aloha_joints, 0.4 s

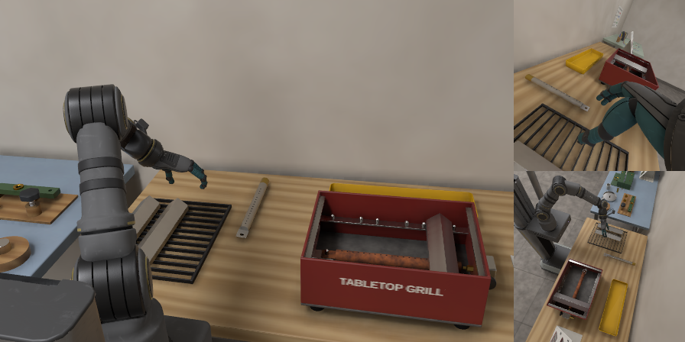R joints -24 31 0 93 -51 63 150, 554 78 1000, 43 0 -90, 1 -100 0, 66, tips 13 0 105, 20 79 105, 5 79 106. Torso joints 584. Base. Camera -502 -377 1621, 85 23 -47, 23 -97 -4
[-0.421, 0.547, 0.005, 1.619, -0.889, 1.094, 2.617, 0.82, 0.013, 0.000, 0.105, 0.020, 0.079, 0.105, 0.005, 0.079, 0.106, 0.584, 0.000, 0.000, 0.000]

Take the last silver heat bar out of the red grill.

[-0.257, 0.408, -0.101, 1.831, -0.953, 0.865, 2.516, 0.82, 0.013, 0.000, 0.105, 0.020, 0.078, 0.105, 0.005, 0.078, 0.106, 0.584, 0.000, 0.000, 0.000]
